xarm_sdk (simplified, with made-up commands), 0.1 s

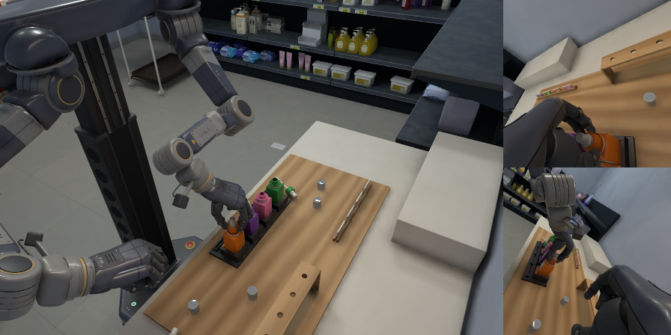R 459 -357 229, 12 32 -94, 32 88 34, 25, tips 15 19 125, 15 74 126, 6 44 74, -10 40 66, -22 39 59. L 449 -101 119, 0 1 -100, -85 -52 0, 19, tips 16 -31 124, 24 -64 125, 5 -64 125, -10 -40 63, -21 -40 56. Base. Camera 859 -578 803, -45 63 -63, 84 55 -5
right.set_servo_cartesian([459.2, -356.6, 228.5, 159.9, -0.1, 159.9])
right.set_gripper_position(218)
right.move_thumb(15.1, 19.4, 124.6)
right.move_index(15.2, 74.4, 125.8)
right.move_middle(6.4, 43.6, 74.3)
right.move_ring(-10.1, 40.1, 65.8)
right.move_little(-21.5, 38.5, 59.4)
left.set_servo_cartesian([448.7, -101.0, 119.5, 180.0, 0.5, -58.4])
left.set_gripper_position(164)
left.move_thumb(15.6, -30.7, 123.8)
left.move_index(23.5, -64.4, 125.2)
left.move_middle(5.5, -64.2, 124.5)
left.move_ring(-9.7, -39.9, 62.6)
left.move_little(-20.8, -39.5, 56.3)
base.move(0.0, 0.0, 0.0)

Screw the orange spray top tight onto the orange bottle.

right.set_servo_cartesian([459.0, -356.1, 228.8, 160.1, -0.1, 159.9])
right.set_gripper_position(217)
right.move_thumb(15.0, 19.4, 124.6)
right.move_index(15.2, 74.2, 125.8)
right.move_middle(6.4, 43.8, 74.2)
right.move_ring(-10.2, 40.3, 65.4)
right.move_little(-20.9, 38.7, 58.7)
left.set_servo_cartesian([448.2, -99.6, 118.8, 179.9, 0.5, -80.9])
left.set_gripper_position(34)
left.move_thumb(17.2, -53.2, 115.3)
left.move_index(21.7, -51.4, 120.7)
left.move_middle(5.8, -53.2, 120.8)
left.move_ring(-9.7, -39.9, 59.6)
left.move_little(-20.8, -39.5, 54.3)
base.move(0.0, 0.1, 0.0)
